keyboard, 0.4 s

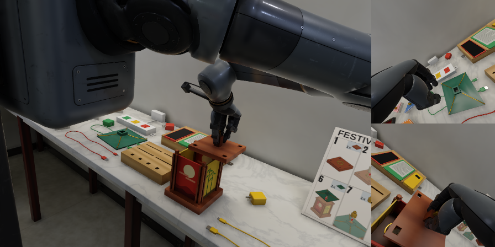R 137 320 729, 0 100 0, 61 0 79, 14, tips 16 25 124, 24 56 125, 6 56 125, -13 42 57. L -287 294 1065, -1 100 0, -54 -1 -84, 18, tips 16 -30 123, 25 -64 125, 6 -64 125, -13 -40 66. Base. Camera 537, 4 36 93, 99 -10 0

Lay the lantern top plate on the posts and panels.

R> a38 f3 w5 i2 x14 L> x1
